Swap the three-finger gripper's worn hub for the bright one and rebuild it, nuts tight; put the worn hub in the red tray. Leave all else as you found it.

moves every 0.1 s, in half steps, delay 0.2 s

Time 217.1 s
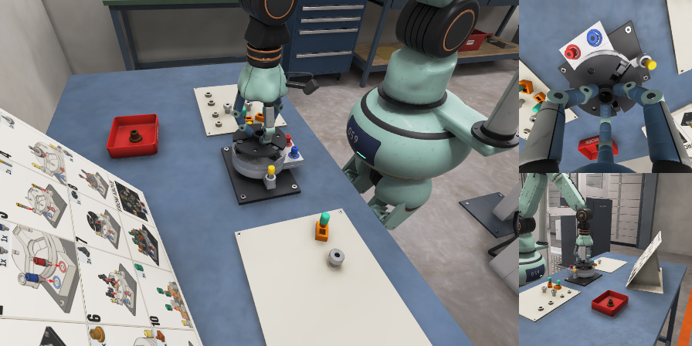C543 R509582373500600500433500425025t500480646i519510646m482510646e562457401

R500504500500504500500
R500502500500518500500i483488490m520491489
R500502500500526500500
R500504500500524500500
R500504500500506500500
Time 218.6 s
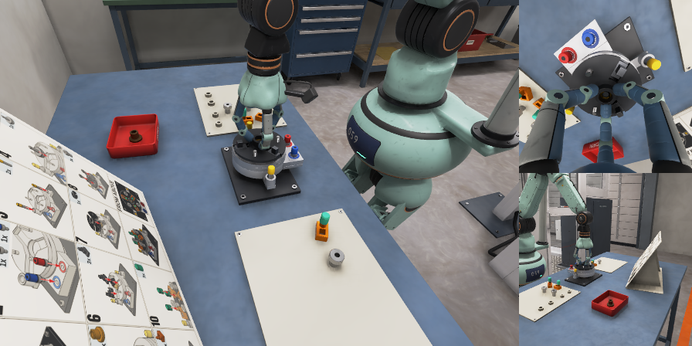C543 R509585373500600500427500432025t500480646i519510645m483511646e560458400

R500506500
R500504500
hold
hold
R500502500t500507497i490495496m510494496
Rt500499500i499500500m501500500
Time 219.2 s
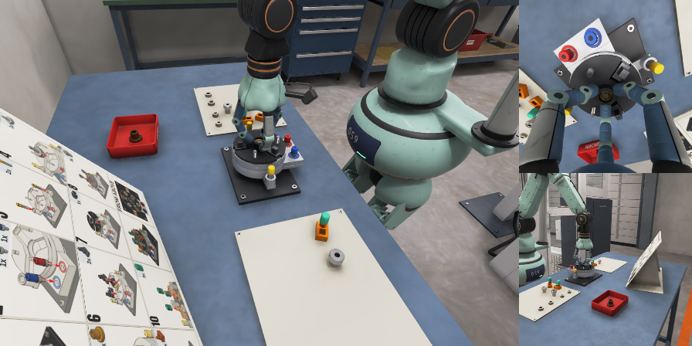C543 R509586373500600500432500427027t500479646i519511646m482511646e559459400

R500500500t500498500i502501500m498501500
Rt500496500i503502500m497502500
Rt500494500i506503500m494503500
Rt500493500i506504500m493504500
Ri504502500m495503500
Rm498501500
Rt500500501i500500501
hold
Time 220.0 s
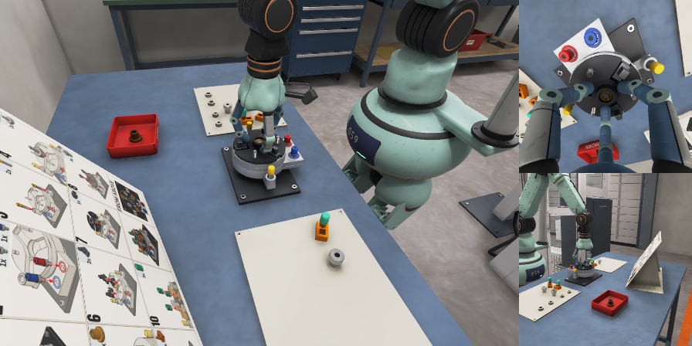C543 R509587373500600500432500427042t500471646i526514646m475515646e559459400

R500492500500496500500
R500478500500490500500
R503458496500476500500
R506438489500460500500
R521442463500448500500
R542466424500444498500
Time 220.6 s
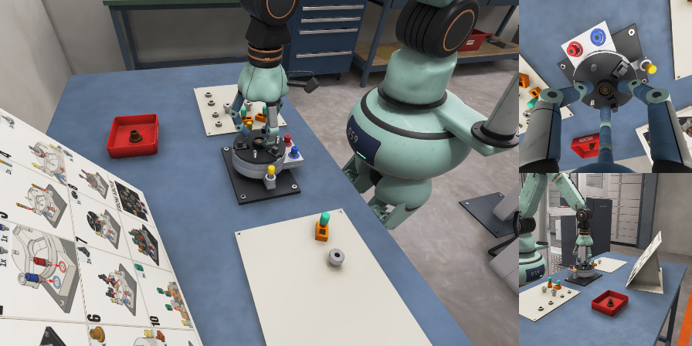C543 R509580373500600500442500418043t500471647i526514647m475515646e562457401

R555494396500444498500
R558514386500446500500
R560524387500446500500
R560526389498446500500
R562526387498444498500
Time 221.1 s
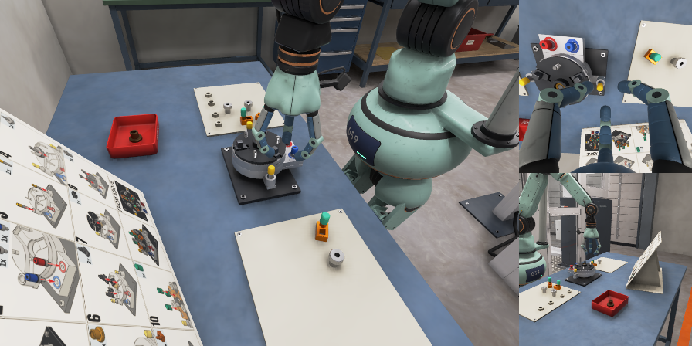C543 R522575349499600501490501401043t500471647i526514647m475515646e569455396

R563526385498444498500
R557532392498446500500
R551542403498446500500
R539548430498458498500
R521548463498480498500
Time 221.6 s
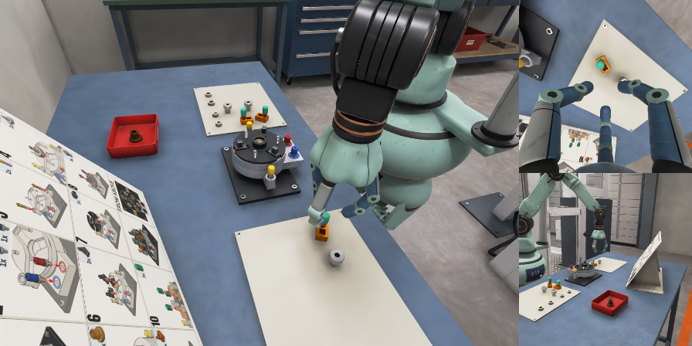C543 R538583320499600501540501409043t500471647i526514647m475515646e570462379

R506536487
hold
R500504500
hold
hold
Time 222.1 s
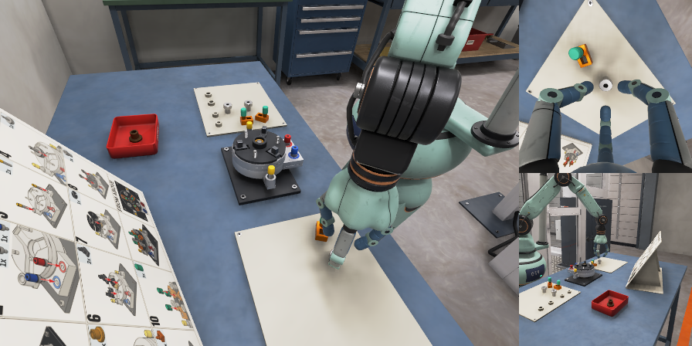C543 R542591313500600501553500415043t500471647i526514647m475515646e569469369

hold
R500516500t500502499i497499499m501499500
R500532498t500508498i491495497m508495498
R500534498t500502499i497499499m502499500
R500526498t500507498i491495497m508495497
R500522502t500498501i502501501m498501501
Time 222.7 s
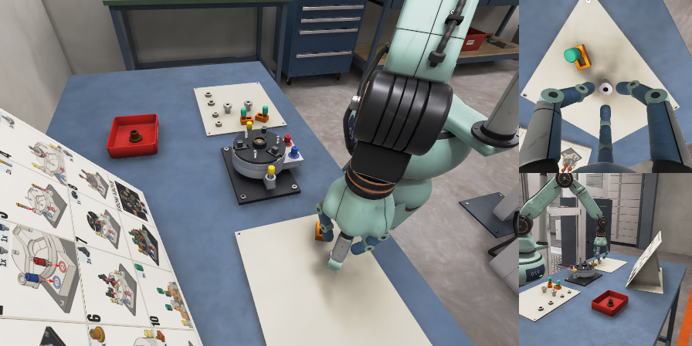C543 R542596312500600501553500415034t500475646i521512645m478513646e568470367

R500520502t500505499i495497498m506497498
R500512500t500497501i503502502m497502502
Rt500498501i503502502
Rt500497501m497502502
Ri502501501
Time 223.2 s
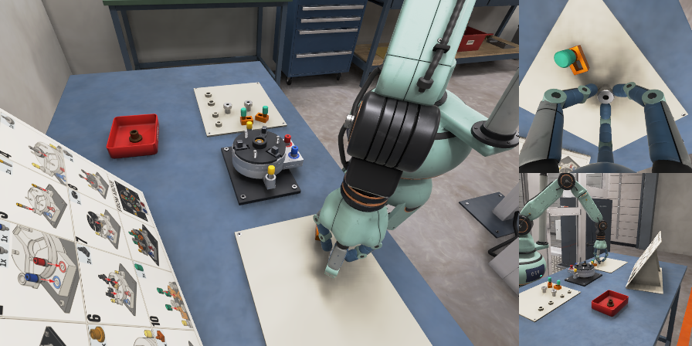C543 R542601312500600501553500415029t500477646i519511645m481511645e566473365

Rt500504500i496498500m504498500
hold
Rt500504500i496497500m504497500
Rt500504500i496497500m504497500
Rt500504500i496497500m504498500
Rt500504500i498499500m505498500
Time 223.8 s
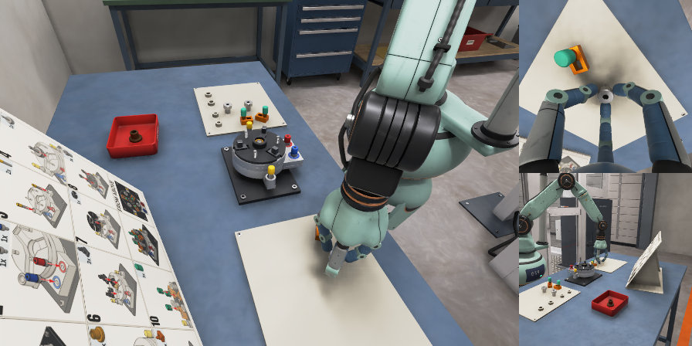C543 R542601312500600500553500415026t500479646i518511647m482511647e566473365

Rt500501500m501500500
Rt500506497i491495495m508495496
R500500500500498500500t500512494i483490491m515491491
R500488500500488500500i484491491
R497474504500476500500m514492492
